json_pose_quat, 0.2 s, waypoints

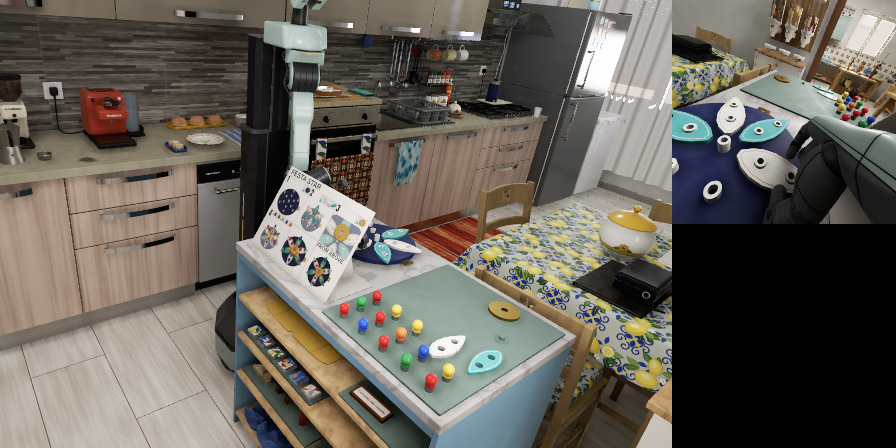R 553 -71 31, 2 30 -95, 100 -2 2, 29, tips 22 24 129, 22 89 131, 8 54 76, -13 52 67. Base. Camera 1628 -1123 812, -68 60 -43, 62 78 11
{"arm": {"position": [0.553, -0.071, 0.031], "rotation": [0.099, -0.704, -0.694, -0.113], "gripper": 0.029, "thumb": [0.022, 0.024, 0.129], "index": [0.022, 0.089, 0.131], "middle": [0.008, 0.054, 0.076], "ring": [-0.013, 0.052, 0.067]}, "base": [0.000, 0.000, 0.000]}

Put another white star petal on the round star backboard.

{"arm": {"position": [0.553, -0.071, 0.037], "rotation": [0.081, -0.706, -0.697, -0.094], "gripper": 0.032, "thumb": [0.021, 0.020, 0.132], "index": [0.021, 0.092, 0.134], "middle": [0.008, 0.053, 0.080], "ring": [-0.013, 0.050, 0.071]}}
